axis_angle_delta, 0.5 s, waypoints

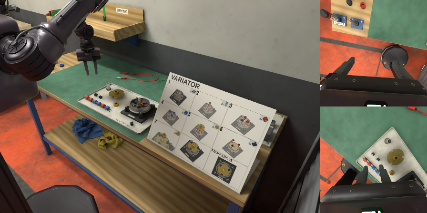R 483 13 156, 0 0 -100, 72 -70 0, 32. L 360 453 280, 0 0 -100, 0 -100 0, 110. Base. Camera -254 -843 661, 71 43 -56, 52 -86 0

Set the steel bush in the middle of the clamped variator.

right position: 3.6 -0.1 -2.0; rotation: 0.00 -0.01 -1.00 50.8
left position: 0.0 0.0 0.0
base: 0.0 0.0 0.0
